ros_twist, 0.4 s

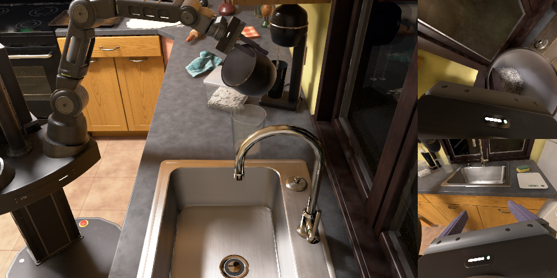R 494 -289 1077, 46 76 -46, 88 -47 10, 110. L 528 675 1244, 66 54 -51, -10 -62 -78, 12. Camera 1251 -193 1758, -60 52 -60, 67 74 -4

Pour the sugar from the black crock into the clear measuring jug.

right_twist: {linear: {x: 0.000, y: 0.001, z: 0.000}, angular: {x: 0.00, y: 0.00, z: 0.00}}
right_gripper: {position: 0.110}
left_twist: {linear: {x: 0.130, y: 0.066, z: -0.019}, angular: {x: 0.64, y: -0.02, z: -0.38}}
left_gripper: {position: 0.000}
